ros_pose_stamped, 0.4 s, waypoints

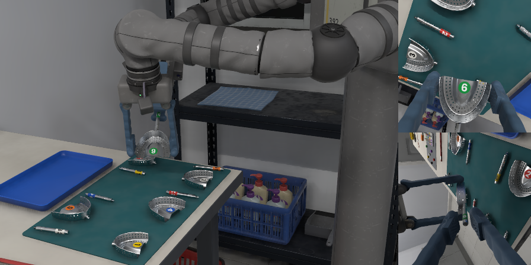R 585 -57 970, 43 75 -50, -16 -48 -86, 17. L 639 37 927, -11 -20 -97, 87 -50 0, 73. Camera 958 945 1323, -40 -84 -36, -90 44 -3
right_pose: {position: {x: 0.5851, y: -0.0571, z: 0.9701}, orientation: {x: -0.847, y: 0.181, z: -0.155, w: 0.475}}
right_gripper: {position: 0.0166}
left_pose: {position: {x: 0.6388, y: 0.0367, z: 0.9269}, orientation: {x: 0.859, y: 0.499, z: -0.099, w: 0.057}}
left_gripper: {position: 0.0733}

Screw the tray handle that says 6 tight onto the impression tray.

right_pose: {position: {x: 0.5849, y: -0.0568, z: 0.9702}, orientation: {x: -0.856, y: 0.131, z: -0.182, w: 0.465}}
right_gripper: {position: 0.0000}
left_pose: {position: {x: 0.6389, y: 0.0368, z: 0.9270}, orientation: {x: 0.859, y: 0.499, z: -0.099, w: 0.058}}
left_gripper: {position: 0.0635}
